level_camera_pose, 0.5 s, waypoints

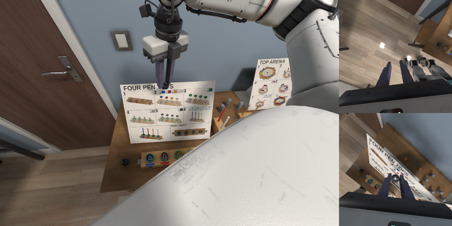R -21 266 372, -9 99 13, 78 -1 63, 29. L -491 259 -85, 0 100 0, 76 0 65, 30. Base. Head -34 51. Camera 567, 0 77 63, 100 0 0
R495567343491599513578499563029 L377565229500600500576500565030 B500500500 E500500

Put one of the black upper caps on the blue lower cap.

R481589302489599509564500577019
